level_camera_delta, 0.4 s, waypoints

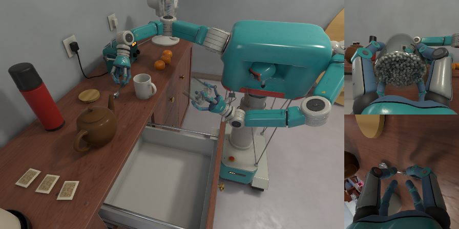R -269 514 822, -15 82 -56, 76 46 46, 29, tips 0 -21 123, 21 0 123, 0 21 123, -21 0 123. L 114 495 692, -82 -52 24, 56 -65 52, 81, tips 0 47 123, 50 0 123, 0 -48 123, -46 0 123. Camera 770, -1 67 74, 100 2 0

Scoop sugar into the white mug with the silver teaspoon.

R499516500500500500500t500501500i499500500m500500500r500500500 L500500500500500500485t500473494i460500490m500540488r539500487
